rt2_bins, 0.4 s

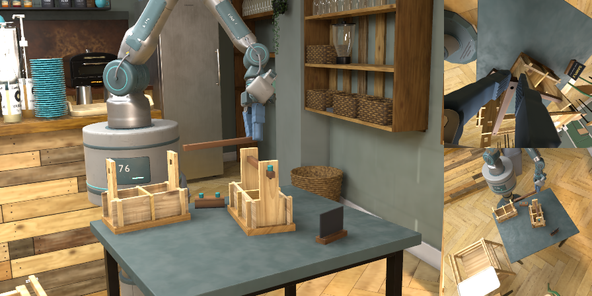R 318 417 205, 32 -5 -95, 87 42 27, 15. Base. Camera 1869 233 481, -98 5 -19, 6 100 -3

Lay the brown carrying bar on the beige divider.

0 121 114 101 130 129 128 236 128 128 128
